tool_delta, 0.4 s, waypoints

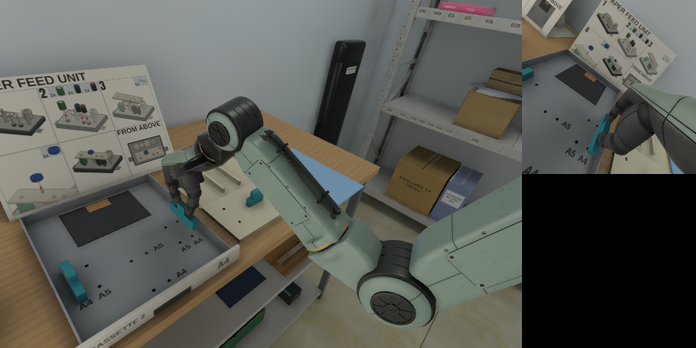R -120 420 497, 0 100 0, -71 0 70, 12, tips 20 34 148, 21 77 150, 8 54 76, -14 52 68. Camera 507, 6 55 84, 99 -12 0

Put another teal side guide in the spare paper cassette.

R500500526500500500488t501508498i501491498m500500500r500500500
